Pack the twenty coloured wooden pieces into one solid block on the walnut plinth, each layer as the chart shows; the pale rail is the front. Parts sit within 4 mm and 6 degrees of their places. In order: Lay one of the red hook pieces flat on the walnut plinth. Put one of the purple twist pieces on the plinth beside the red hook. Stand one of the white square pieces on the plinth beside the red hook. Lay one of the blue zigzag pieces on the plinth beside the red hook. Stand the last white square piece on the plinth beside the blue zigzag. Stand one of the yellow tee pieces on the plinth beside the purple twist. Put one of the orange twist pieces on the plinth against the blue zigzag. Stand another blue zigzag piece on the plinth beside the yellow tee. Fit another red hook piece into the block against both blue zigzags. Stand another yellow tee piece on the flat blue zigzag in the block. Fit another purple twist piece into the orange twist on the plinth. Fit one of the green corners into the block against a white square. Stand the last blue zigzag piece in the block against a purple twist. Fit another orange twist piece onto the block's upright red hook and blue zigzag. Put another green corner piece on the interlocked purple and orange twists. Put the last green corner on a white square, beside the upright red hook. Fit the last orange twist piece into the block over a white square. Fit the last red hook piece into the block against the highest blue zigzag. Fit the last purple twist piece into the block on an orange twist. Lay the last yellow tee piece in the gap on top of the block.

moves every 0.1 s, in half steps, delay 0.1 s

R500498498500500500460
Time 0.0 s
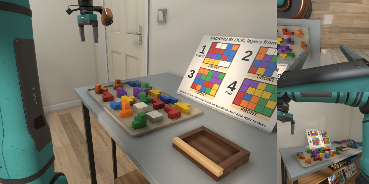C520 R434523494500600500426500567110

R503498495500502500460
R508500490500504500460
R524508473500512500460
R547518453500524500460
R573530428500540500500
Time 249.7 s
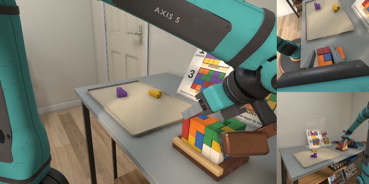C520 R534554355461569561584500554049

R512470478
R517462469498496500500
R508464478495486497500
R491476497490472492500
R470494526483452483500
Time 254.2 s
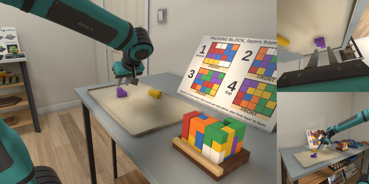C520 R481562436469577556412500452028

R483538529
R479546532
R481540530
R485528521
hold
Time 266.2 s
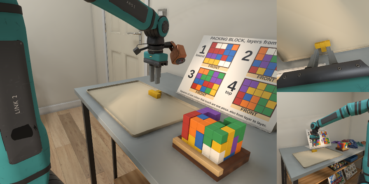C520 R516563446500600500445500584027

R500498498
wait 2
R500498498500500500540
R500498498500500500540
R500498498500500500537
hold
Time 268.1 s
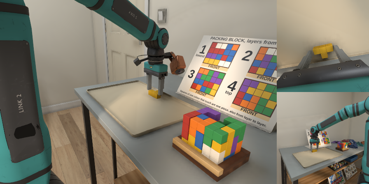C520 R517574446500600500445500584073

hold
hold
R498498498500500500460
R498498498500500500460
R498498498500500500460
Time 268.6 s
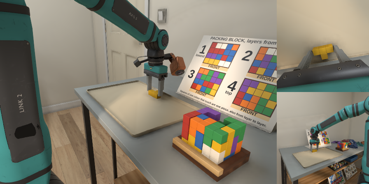C520 R517575446500600500445500584065

R500498498500500500490
R500498498500500500490
R500498498500500500490
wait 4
R500488498
R501480492
R506472475
R514470451
R526466416
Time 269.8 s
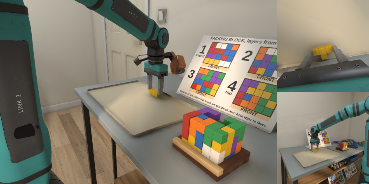C520 R517573445500600500445500583064

R537460386
R543452362
R547448352500502498500
R550446345
R550446343
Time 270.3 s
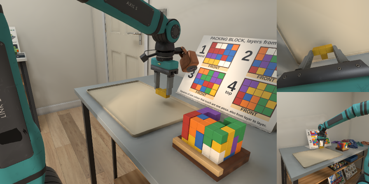C520 R524565422500600501445499584064

R550446343
R550446343
R550446343
R550446343
R550446343
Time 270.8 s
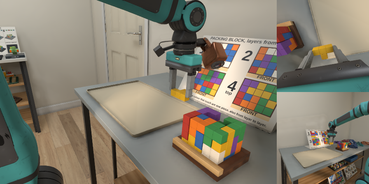C520 R535554390500600501446499584064

R548448345
R545454354496502501500
R540462369
R531490399
R520514431
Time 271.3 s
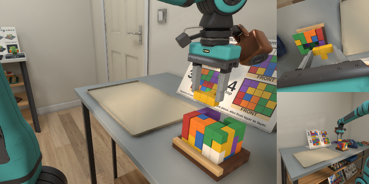C520 R544544359500600501446499584064

R510530464
R503528485
R499516496
hold
hold
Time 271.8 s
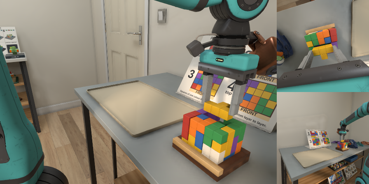C520 R547548350499600500447500584064

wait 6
R498500500
R498504500
R498510502
R498512500
R498512500
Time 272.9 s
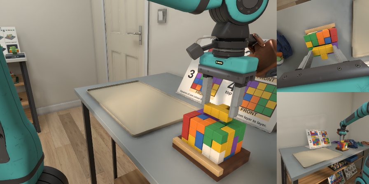C520 R547550350500600500447500584064

R496512499
R496512501
R496512499
R498512498
R498510498
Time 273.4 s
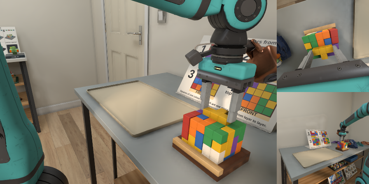C520 R547553350500600500447500584064

hold
R498502500
hold
hold
R498498500502500500510
R498498500502500500507
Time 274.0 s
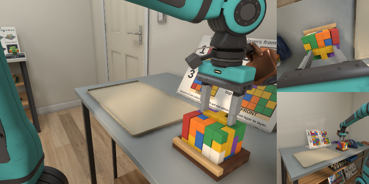C520 R547554350500600500447500584064

hold
hold
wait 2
R496488499
R496482499
R498480498
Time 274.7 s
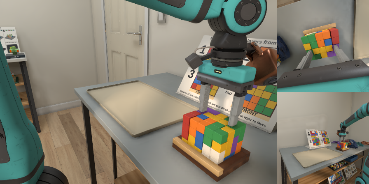C520 R547554350500600500446499584071

hold
hold
R498498500
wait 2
R493488497500500498538
R488474492
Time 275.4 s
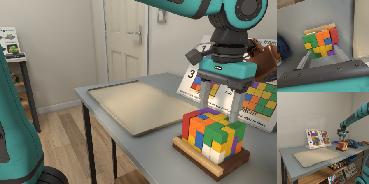C520 R547552350500600500447499584071

R473440482
R459410475
R448386469
R445382467
R457406473
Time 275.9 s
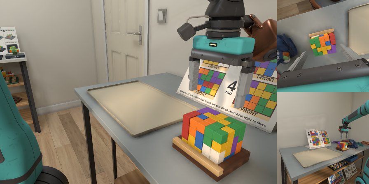C520 R541537346501600501447500584109

R471438483
R486472492498500502500
hold
hold
hold
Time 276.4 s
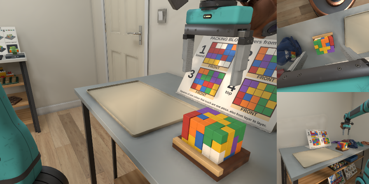C520 R536527343500600500447500585109

hold
hold
hold
hold
hold
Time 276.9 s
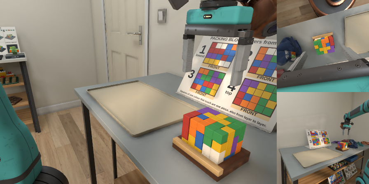C520 R536527343500600500447500585109

hold
hold
hold
hold
hold
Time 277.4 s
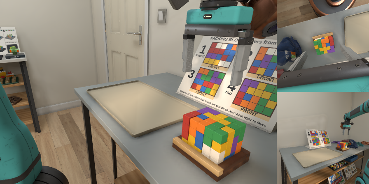C520 R536527343500600500447500585109

done
